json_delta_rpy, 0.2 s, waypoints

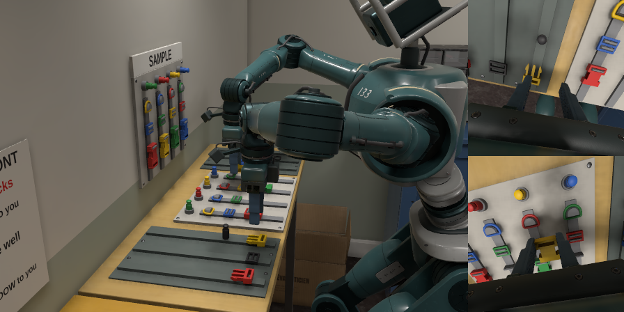R 438 -64 62, 0 0 -100, 1 -100 0, 33. L 331 212 63, 0 -1 -100, 2 -100 1, 46. Base. Camera 170 1119 503, 21 -92 -32, -98 -22 -1

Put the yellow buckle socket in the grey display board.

{"right": {"position": {"x": -26.3, "y": 36.9, "z": 0.0}, "rotation": {"roll": -0.2, "pitch": 0.1, "yaw": -0.5}, "grip": 0.20}, "left": {"position": {"x": -7.5, "y": 56.9, "z": 0.0}, "rotation": {"roll": 0.2, "pitch": 0.3, "yaw": -1.3}}, "base": {"forward": 0.3, "left": 0.3, "turn_left": 0.0}}
